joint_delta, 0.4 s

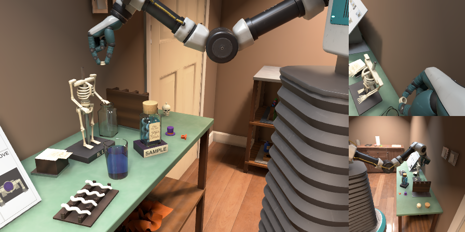R joints 54 8 72 17 -89 -1, 665 -263 266, -3 14 -99, 100 7 -2, 4, tips 15 33 125, 16 59 126, 7 45 63, -10 43 56, -22 42 51. Torso joints 359. Base. Camera 483 681 427, -5 -94 -34, -100 4 2

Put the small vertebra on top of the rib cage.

R593431382502516392496t501510497i501490497m500500500r500499500l500500500 B500500500
